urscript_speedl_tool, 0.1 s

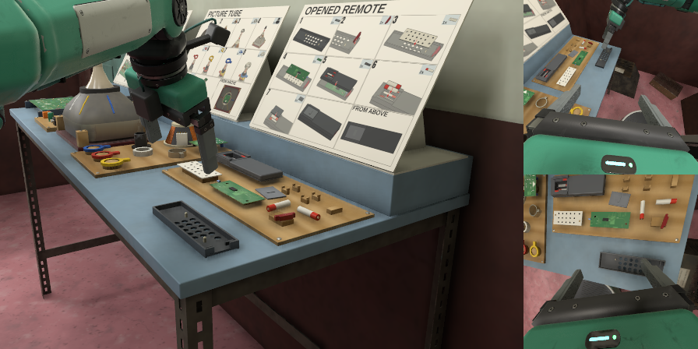R -117 171 670, 8 91 41, 76 21 -61, 110. L -401 50 881, 59 58 -57, -71 4 -70, 110. Camera 292, 0 30 95, 100 0 0

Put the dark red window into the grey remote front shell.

speedl(in_tool([0.017, 0.106, 0.026, -0.40, -0.03, 0.37]), a=5) # right
rq_move(0) # right
speedl(in_tool([0.000, 0.005, 0.001, 0.00, 0.00, 0.00]), a=5) # left
rq_move(0) # left
